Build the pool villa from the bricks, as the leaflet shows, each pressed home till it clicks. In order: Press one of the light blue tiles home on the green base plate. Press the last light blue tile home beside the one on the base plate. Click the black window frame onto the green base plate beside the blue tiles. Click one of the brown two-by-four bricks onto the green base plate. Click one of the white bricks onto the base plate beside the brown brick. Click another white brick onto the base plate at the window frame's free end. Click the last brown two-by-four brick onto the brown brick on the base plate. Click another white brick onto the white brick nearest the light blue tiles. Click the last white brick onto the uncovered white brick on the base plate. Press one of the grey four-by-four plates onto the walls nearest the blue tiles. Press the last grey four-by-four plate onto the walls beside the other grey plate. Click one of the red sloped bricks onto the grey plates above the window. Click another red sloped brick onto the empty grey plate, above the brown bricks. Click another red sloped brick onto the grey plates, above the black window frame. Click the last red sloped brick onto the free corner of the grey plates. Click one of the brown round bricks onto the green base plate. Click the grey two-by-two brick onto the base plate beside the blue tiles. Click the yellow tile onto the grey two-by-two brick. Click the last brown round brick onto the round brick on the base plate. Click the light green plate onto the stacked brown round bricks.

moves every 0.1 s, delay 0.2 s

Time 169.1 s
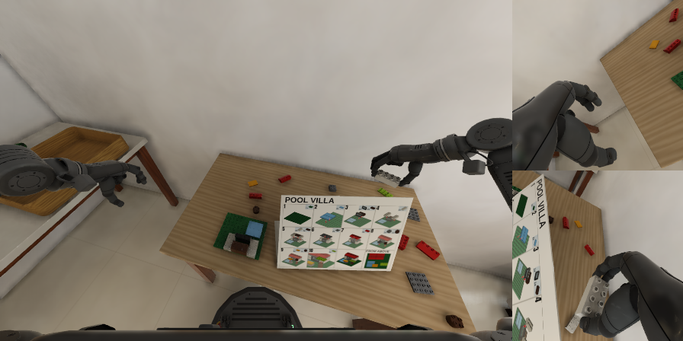C548 R604606337499600500422499563058t515508624i524582625m506582625r490543556l478542551e628585253 L406605323500600500474500404068t515495624i524411626m506412626r490460566l478461559e362543232 E500547

hold
hold
R491497498500503500500
R478495494500507500500
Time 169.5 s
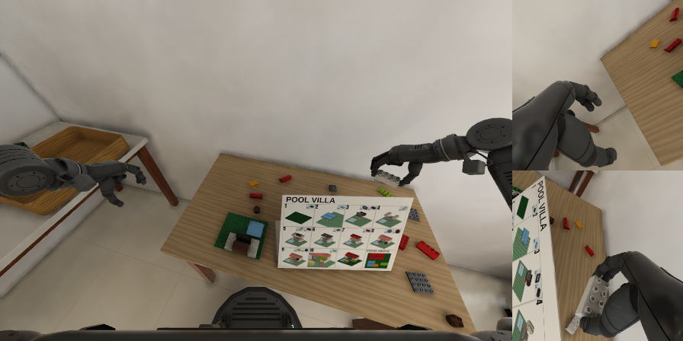C547 R604605337500600500422499563058t515508624i524582625m506582625r490543556l478542551e629585253 L407605323501600500474500404068t515495624i524411626m506412626r490460566l478461559e363543232 E500547

R463496489500511500500
R453498487500514500500
R448499486500516500500
R448499486500516500500
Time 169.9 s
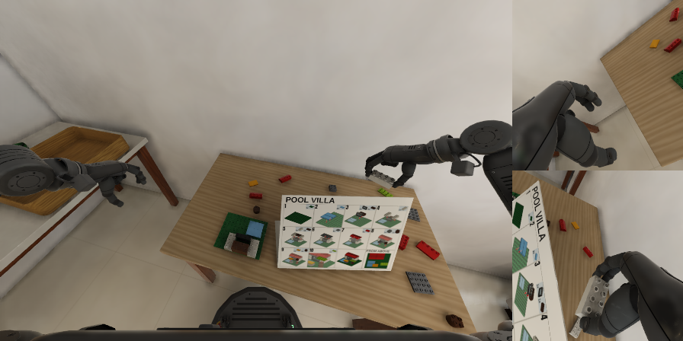C547 R596604335500600500428500570058t515508624i524582625m506582625r490543556l478542551e629585250 L406605323501600500474500403068t515495624i524411626m506412626r490460566l478461559e362543232 E500547

R448499486500516501500
R447499486500517501500
R447500486499517501500e480522529
R447500486499516501500
